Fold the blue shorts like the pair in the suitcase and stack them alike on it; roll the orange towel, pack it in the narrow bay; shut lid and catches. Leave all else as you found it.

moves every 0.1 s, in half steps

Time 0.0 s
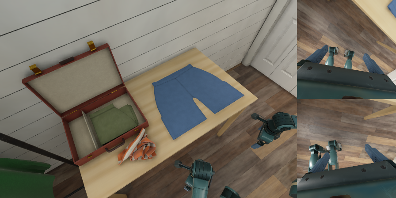C557 R631715315500600500561500580110e705663304 L538710270500600500561500579110e525672198

hold
R500496500 L500496500
R500486500e500486500 L500486500e500486500
R500470500e500468500 L500470500e500470500
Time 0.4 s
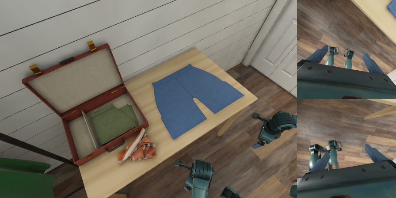C557 R631713315500600500561500580110e705662304 L538708270501600500561500579110e525671198

R500456500e500456500 L500456500e500456500
R500448500e499452499 L500448500e501452501
R500448500e499454499 L500448500e501452501
R500454500e500456500 L500454500e500456500
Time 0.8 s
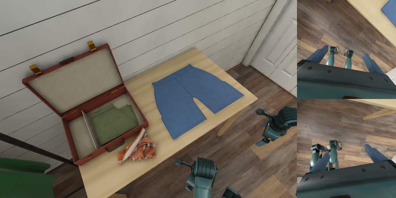C557 R631702315500600500561500580110e705653303 L538697270500600500561500579110e525661198

R500456500e500456500 L500456500e500456500
R500456500e500456500 L500456500e500456500
R500456500e500458500 L500456500e500456500
R500458500e500458500 L500458500e500458500
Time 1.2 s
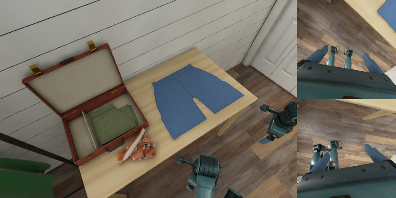C557 R631693315500600500561500580110e705643304 L538688270500600500561500579110e525652198

R500460500e500458500 L500458500e500458500
R500460500e500458500 L500458500e500458500
R500462500e500460500 L500464500e499460499
R500472500e500464503 L500474500e496466499
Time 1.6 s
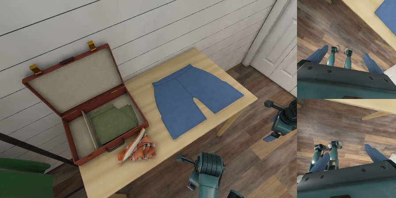C557 R631684315500600500561500580110e705635303 L538680270500600500561500579110e525643198

R500488500 L500488500
hold
hold
hold
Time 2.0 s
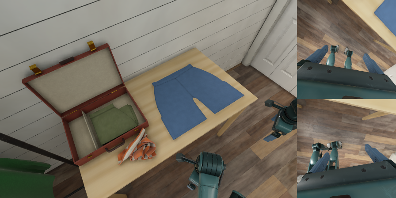C557 R631684315500600500561500580110e705632304 L538679270501600500561500579110e525641198

hold
hold
B504501496
B511504488
B520506478
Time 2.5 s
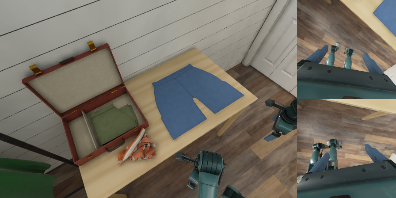C557 R631684316500600500562500579110e705632303 L538679272500600500562500578110e523641200

B528509468
B537511460
B544513452
B551514444
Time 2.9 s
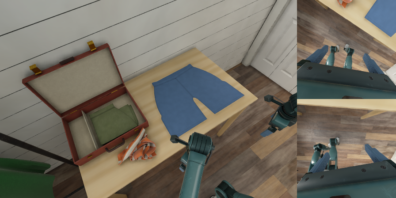C557 R630683321500600500570500571110e702632300 L532679287500600500571500571110e510641218

B556516438
B561517433
B564518429
B567518426
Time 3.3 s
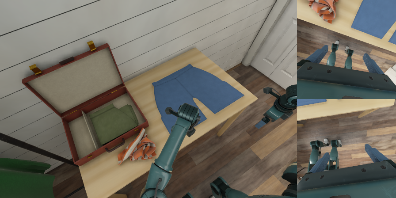C557 R630683330500600500583500556110e697632295 L528679316501600500583500556110e492641252

B569518424
B570518423
B569518425
B567518427
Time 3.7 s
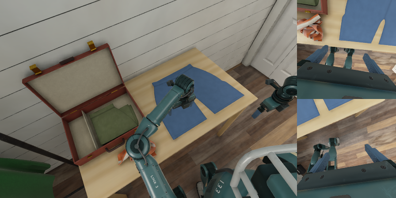C557 R633684340500600500593500537110e690632291 L529679349501600500593500536110e481641294

B564517430
B559516434
B554515440
B549514446
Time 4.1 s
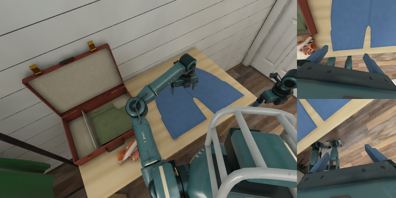C557 R636684348500600499598500518110e683632289 L537679377500600500599500517110e479641333

B542512454
B534510462
B526508471
B518506480
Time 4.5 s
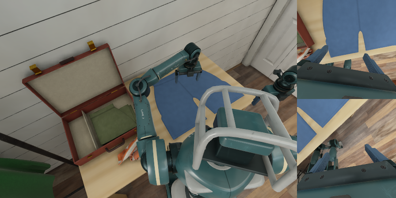C557 R640684352500600499600500506110e679632289 L544679393500600500600500506110e481641356

B509503489
hold
hold
hold
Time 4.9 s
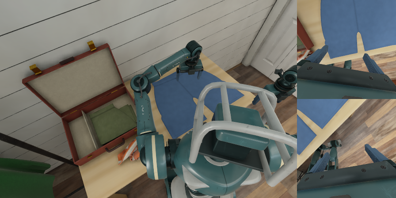C557 R640684353500600499600500504110e678632289 L546679395500600500600500504110e482641360

hold
hold
hold
L480522522507494502493
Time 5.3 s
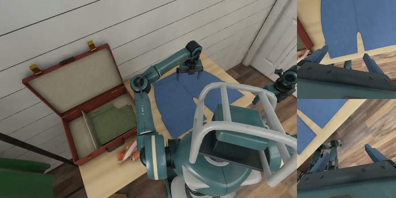C557 R640684353500600499600500504110e678632289 L546679395500600500600500504110e482641360

L460546545513488504486
L450558554515486505500
L452554554515486505489
L452554554515486505500
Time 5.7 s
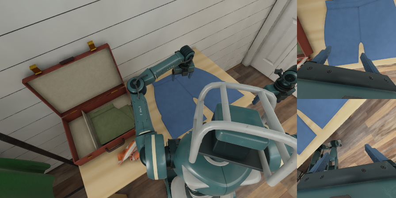C557 R640684353500600499600500504110e678632289 L537690405497599510599502513089e476645360

L452554554515486505493
L450556554515486505500
L451554553515486505493
L451554553515486505500
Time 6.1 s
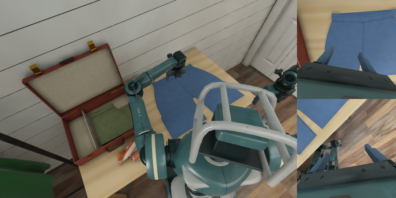C557 R640684353500600499600500504110e678632289 L527701417492598520597503523074e472650360

L451552553517488506493
L451552553517488506500
L451552553517486503493
L452554551517486503500
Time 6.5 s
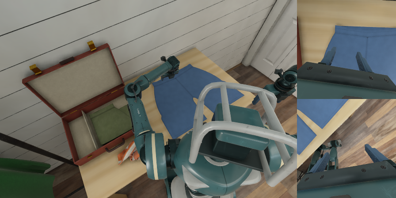C557 R640684353500600499600500504110e678632289 L516713428487594530594503533060e470656360

L451552553515486505493
L452552551515486505500
L454552553515486505493
L451554553517488506500
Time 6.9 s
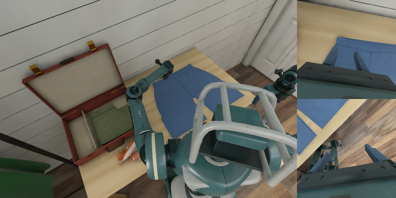C557 R640684353500600499600500504110e678632289 L506724439480590538590501543046e471662360

L454548547515488505500
L471530531511492503500
hold
hold
